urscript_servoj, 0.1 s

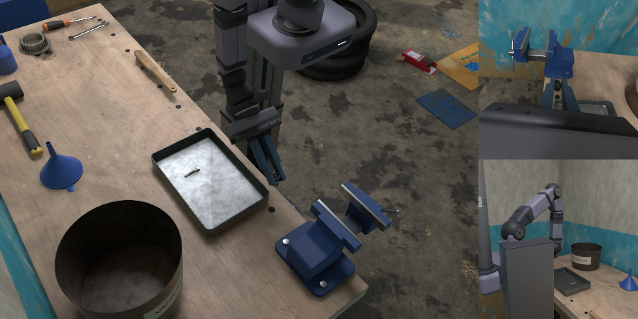R joints 77 48 135 110 55 -3, 339 -273 118, 80 -7 -59, -9 -100 0, 17. Torso joints 976. Camera 797 -747 956, -51 40 -76, 59 81 3
servoj([1.3384, 0.8331, 2.3622, 1.9237, 0.9533, -0.0578])
rq_move(221)
set_torso([0.976])

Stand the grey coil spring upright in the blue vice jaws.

servoj([1.1737, 0.8470, 2.3963, 2.0718, 0.9818, -0.1060])
rq_move(255)
